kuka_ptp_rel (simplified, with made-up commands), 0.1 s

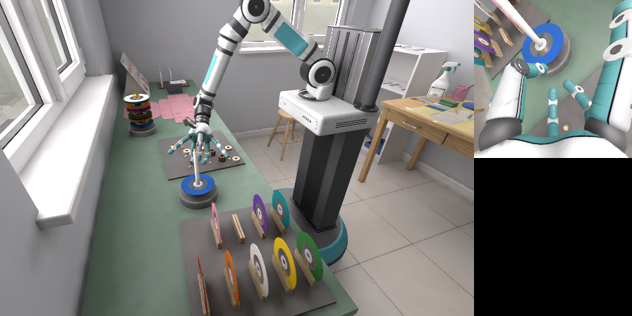R joints 14 45 111 77 53 23, 590 71 90, 27 74 -62, -9 -62 -78, 38, tips 0 -27 147, 108 -35 133, 16 22 146, -16 22 147, -107 -35 134. Torso joints 650. Base. Camera 720 864 606, -29 -79 -54, -94 33 2

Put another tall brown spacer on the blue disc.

PTP_REL {A1 -0.94, A2 -1.07, A3 0.05, A4 -2.96, A5 -3.27, A6 2.35}
GRIP(54.2)
SET_middle({middle_x -0.1, middle_y -1.0, middle_z 0.2})
SET_little({little_x -1.5, little_y -1.1, little_z -1.5})
